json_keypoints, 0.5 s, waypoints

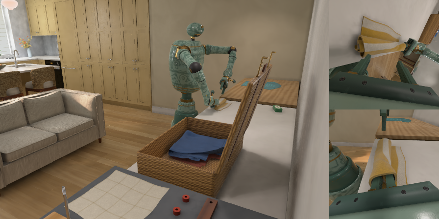R 355 -177 821, 0 92 -39, 97 9 23, 11. L 349 32 898, -3 -73 -68, -2 -68 73, 73. Base. Camera 939 -2135 1405, -47 83 -30, 87 49 -1
{"right": {"points": [354.4, -287.6, 867.6, 339.9, -178.3, 817.7, 369.5, -175.5, 824.8]}, "left": {"points": [352.5, 120.1, 979.7, 348.8, 0.5, 932.3, 350.2, 63.8, 863.9]}, "base": [0.0, 0.0, 0.000]}

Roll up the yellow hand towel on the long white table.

{"right": {"points": [354.6, -287.8, 867.6, 340.7, -178.5, 817.8, 368.6, -175.7, 824.5]}, "left": {"points": [348.7, 91.3, 987.6, 329.4, -23.0, 928.6, 367.1, 46.5, 866.9]}, "base": [0.0, 0.3, 0.000]}
